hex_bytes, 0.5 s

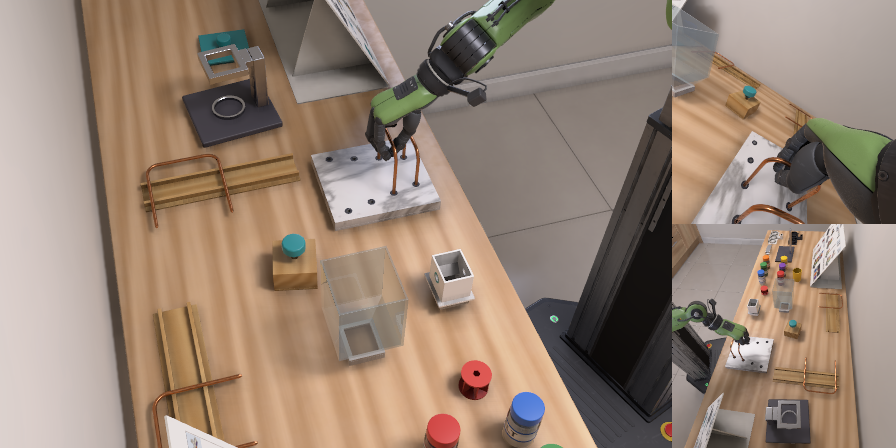R 89 969 1006, -9 100 -4, -98 -9 -17, 0, tips 16 42 124, 24 53 125, 6 51 125, -10 41 60. Base. Camera 1067, 0 76 66, 100 0 0

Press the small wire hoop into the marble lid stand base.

8027F091483B80B80BFF08008008008008008008008008008008008008018007FD
